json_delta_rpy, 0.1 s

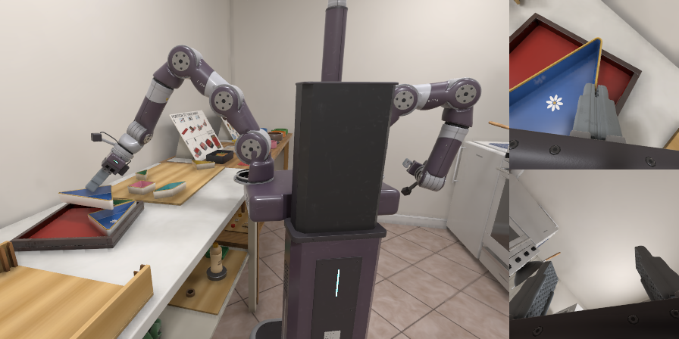R 192 -495 88, 88 -47 -9, 46 77 44, 94. L 83 695 98, -31 64 -70, 93 36 -8, 3. Base. Camera -769 286 382, 95 -12 -27, -12 -99 0

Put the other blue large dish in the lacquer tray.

{"left": {"position": {"x": -23.1, "y": 5.2, "z": -2.2}, "rotation": {"roll": -0.2, "pitch": 0.4, "yaw": 3.7}, "grip": 0.00}}
